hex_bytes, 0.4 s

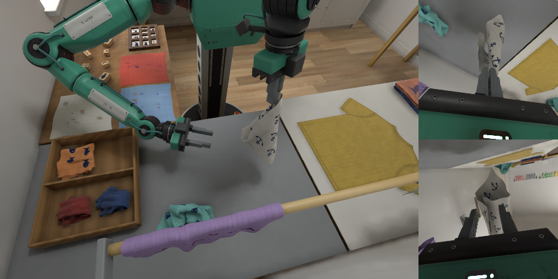R 14 573 355, 98 10 -15, 15 0 99, 40. L 163 342 333, 13 98 -16, 78 0 63, 2. Base. Camera 719, 2 85 52, 100 -3 0

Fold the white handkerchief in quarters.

7CB7897EC73A80C7E7A3C7E98028007A79545F4FFF800800800
